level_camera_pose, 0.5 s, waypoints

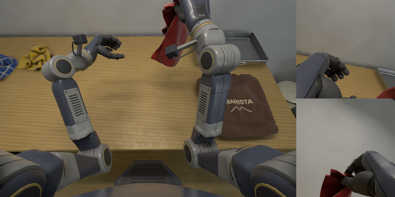R 88 257 472, -23 51 83, -13 -86 49, 0, tips 14 53 123, 15 67 125, 6 46 64, -10 43 56, -22 42 51. L -112 397 445, 79 54 31, 28 14 -95, 45, tips 15 -17 124, 21 -77 125, 4 -77 125, -12 -78 121, -27 -79 109. Base. Head 0 60. Camera 1483, 0 87 50, 100 0 0
R522564368477551583487414549000t500500500i500500500m500500500r500500500l500500500 L472599361579554531528514405045t500500500i500500500m500500500r500500500l500500500 B500500500 E500500

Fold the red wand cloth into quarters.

Rt506532481i506464483m500499499r500500499 L482593366585540535533513407045t500501500
